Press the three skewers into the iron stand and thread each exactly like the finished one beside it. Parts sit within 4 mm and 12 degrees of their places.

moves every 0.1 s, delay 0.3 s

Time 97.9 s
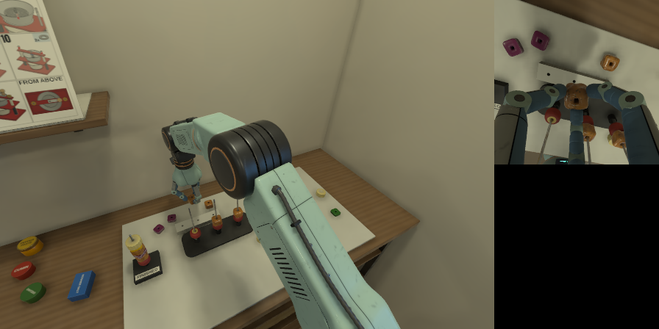C537 R452635381499600501598500518029t500477646i519511646m481511646e503543315

R507460468499510500500
R507461469499509500500
R505466473500508500500
R504474478499507499500
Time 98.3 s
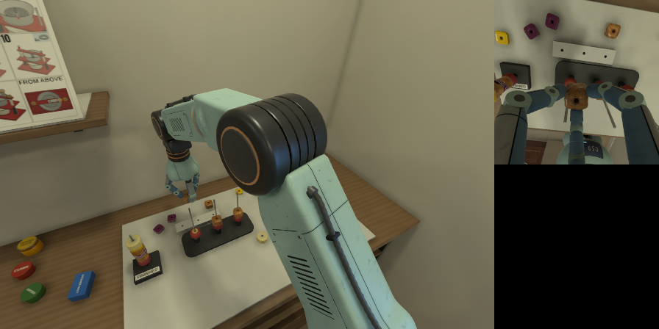C537 R455617367500600500600500503029t500477646i519511646m481511646e509530303

R502486488
hold
R500500501500500500500
hold
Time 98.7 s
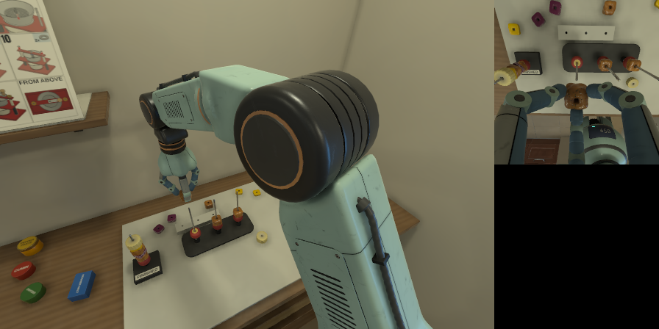C537 R457606358500600500600500493029t500477646i519511646m481511646e514523295

R500503500
R500520501
R500535503
R500532503
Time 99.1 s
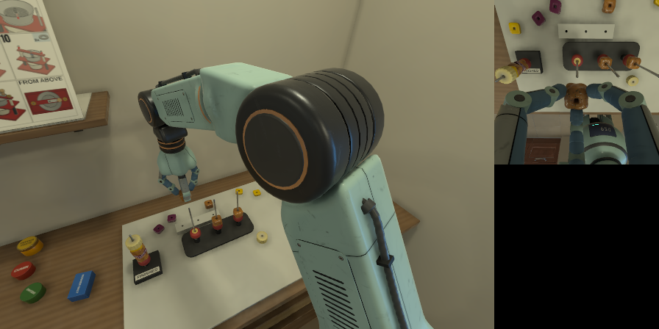C537 R457606358500600500600500493029t500477646i519511646m481511646e514523295

R500524501
R500533500
R500545500
R500553501
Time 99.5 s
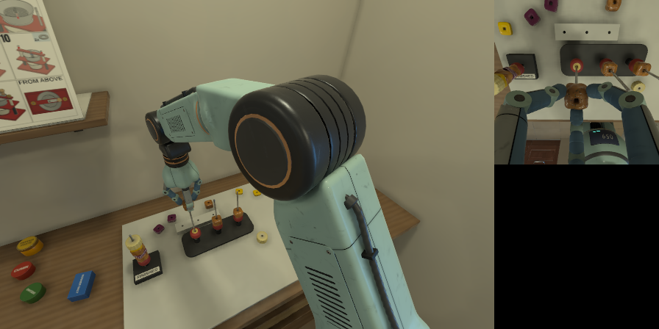C537 R457620358500600500600500493029t500477646i519511646m481511646e512526298

R499550501
R500536499
R501520499
R501508499
